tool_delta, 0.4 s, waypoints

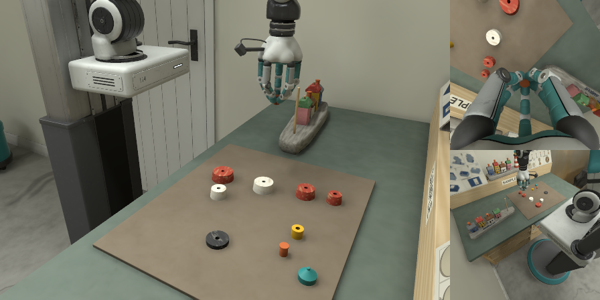R 133 262 837, -1 100 -1, 71 1 70, 8, tips 0 -13 146, 12 -3 146, 7 10 146, -7 10 146, -12 -4 146. Base. Camera 1292, 0 44 90, 100 -1 0

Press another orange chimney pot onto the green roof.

R531599475499500498518t500527480i464510468m480472469r522469467l536511467 B500500500
